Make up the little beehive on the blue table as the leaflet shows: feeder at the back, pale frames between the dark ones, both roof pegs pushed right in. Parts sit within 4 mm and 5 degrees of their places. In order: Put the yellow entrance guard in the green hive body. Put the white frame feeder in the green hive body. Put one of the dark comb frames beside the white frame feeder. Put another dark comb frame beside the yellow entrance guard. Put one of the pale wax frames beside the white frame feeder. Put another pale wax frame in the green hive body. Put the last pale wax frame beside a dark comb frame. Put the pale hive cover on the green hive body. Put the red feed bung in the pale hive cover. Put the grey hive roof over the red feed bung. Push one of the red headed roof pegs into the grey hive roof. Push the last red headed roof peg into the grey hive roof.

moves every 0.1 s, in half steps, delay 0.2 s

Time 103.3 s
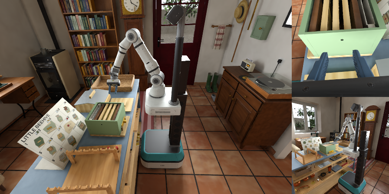C533 R420660512496561421400499504045e470546543

R488604572503498500500
R493604548
R496584525
R498560510
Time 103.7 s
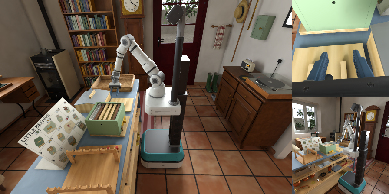C533 R417679527497561421400500503045e457560557

R501530501
R501512499
hold
hold
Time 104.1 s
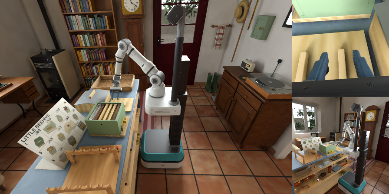C533 R417687529497562421400500504045e452565560

R499516499
R499532499
R499544499
R499544501
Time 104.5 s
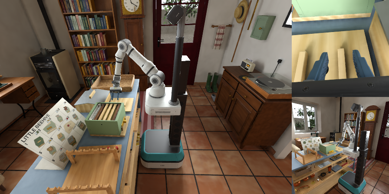C533 R417690528497562421400500503045e450568560

R500542500
R500538500
R500524500
hold
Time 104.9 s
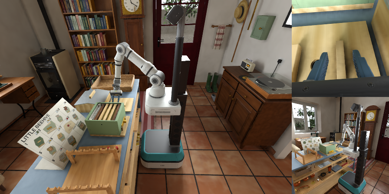C533 R417699528497562421400500503045e446574562

hold
R500498500501500499460
R500500500501500499460
R500500500500500500460
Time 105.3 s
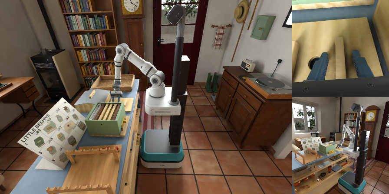C533 R417700528497562422400500503043e445575562

R501500499500500500466
hold
R500498500
hold
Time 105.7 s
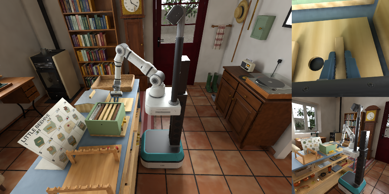C533 R417700528497562422400500503016e445575562

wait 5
R501480501
R503460500
R501430499
R506406495
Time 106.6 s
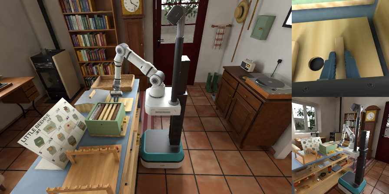C533 R417698529497562422400500504016e447572561

R509382489
R518368478
R525362465
R531366454
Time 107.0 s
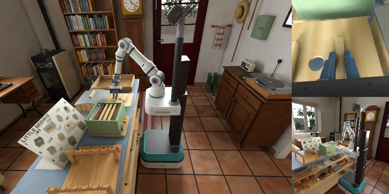C533 R418678527497563422400500504016e460556554

R536372442497500500500
R536378430497502500500
R532386417
R524394406
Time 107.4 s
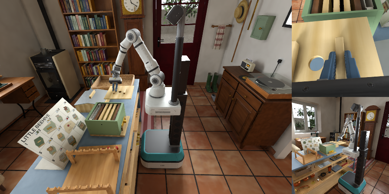C533 R424652517496562422400499504016e481540541

R506408393500500500500
R488422382
R467444377499502499500
R449464375499502499500
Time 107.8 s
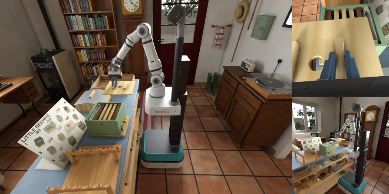C533 R427631495495563423400499505016e499533530

R431492378
R424518382
R424554396499502499500
R430582414
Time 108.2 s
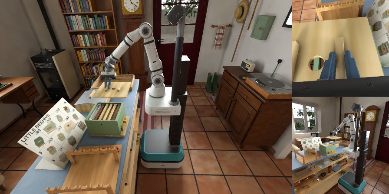C533 R415628470495563423400500506016e492535524

R449604440
R467610465
R483594485
R493568496
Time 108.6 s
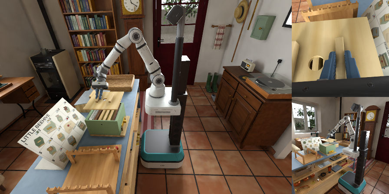C533 R406643458495563422400500507016e473544517

R497538500
hold
hold
hold
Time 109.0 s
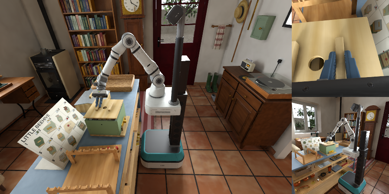C533 R404655456494563422400500507016e466548515

R501500501
R501504501
R501508501
R499510501
R499510501
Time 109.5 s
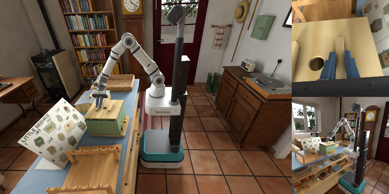C533 R404656457494563422400500507016e466548515

R500510500
R501512501
R501512501
R500512500
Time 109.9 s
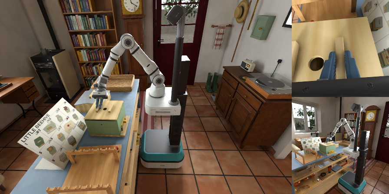C533 R404658457494563422400500507016e464549515

R500508500
R500506500
R500498500
R500498500500500500500
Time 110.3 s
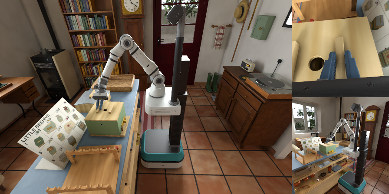C533 R404660457495563422400500507016e463550515

hold
hold
hold
hold
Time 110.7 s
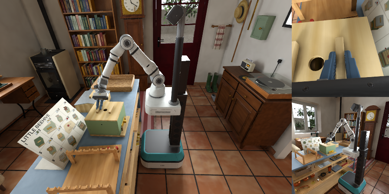C533 R404660457494563422400500507016e463550515

R500500500500500500519
hold
hold
hold
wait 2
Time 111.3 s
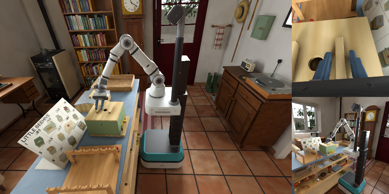C533 R404660457494563422400500507035e463550515

R503480500
R503458500500500503510
R503436497501494510500
R505430490504484519500
R506438483510470529500
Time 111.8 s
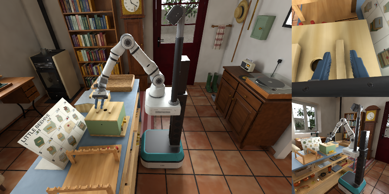C533 R404655457494563422400499507042e468547515

R511454476516456537500
R512472472521448540500
R511482471523446539500
R512490472523444539500
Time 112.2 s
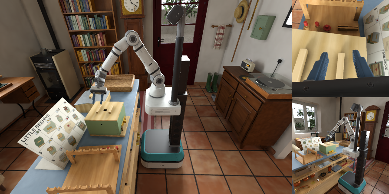C533 R406643452499569428406475478045e475543514

R514496474522444537500
R514500474523442536500
R512502472523442536500
R511504471524442535500
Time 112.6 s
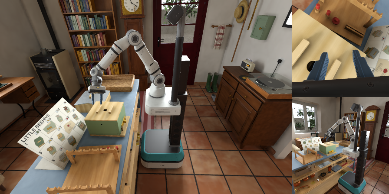C533 R408642447505580441431460440045e476543510

R511506473523442533500
R509506475523442533500
R508508473525440532500
R509508472525440532500
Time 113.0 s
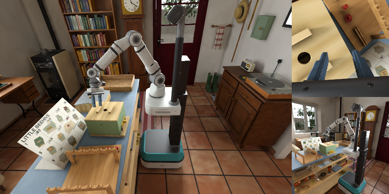C533 R410643441506590457471460413045e477543504

R509512472526440530500
R508512473525440529500
R506512475526440528500
R505512473526440528500
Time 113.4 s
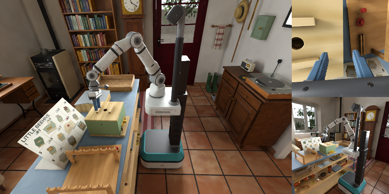C533 R411645436501596473512473404045e479545498

R505512473528440526500
R506514472528438526500
R505514470528438523500
R506516472529440522500
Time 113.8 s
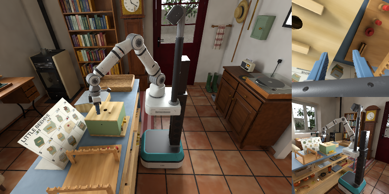C533 R412647431491599490554496416045e480547491

R504514472530440524500
R504516472532440522500
R504516469532440522500
R504518469533440521500
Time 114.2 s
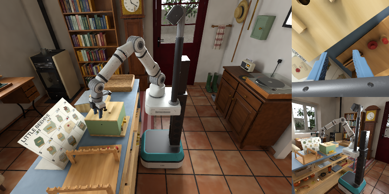C533 R413650425476597503582522448045e482550483

R504518469533440521500
R504520469535440519500
R504520469536440518500
R504520466536442518500
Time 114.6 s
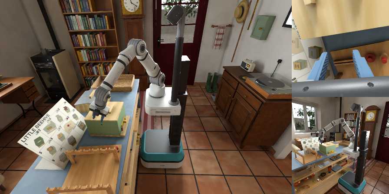C533 R414654419460591512591541492045e484553476

R504520466536442518500
R505524465538442517500
R504526466539442518500
R505528465539444518500
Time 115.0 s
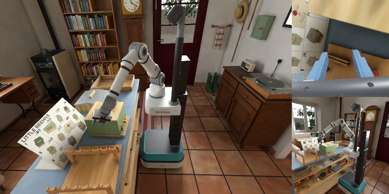C533 R415659411442580514576547545045e486557468

R504530463541444517500
R505534462542444518500
R505538462542444518500
R507542463543444517500
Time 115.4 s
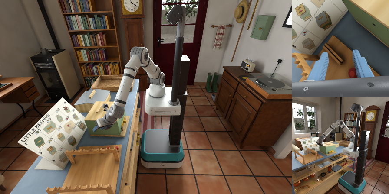C533 R416664405430571510550538578045e488563461

R507550463543446514500
R507566463542450513500
R505576468538458511500
R503572480524472508500
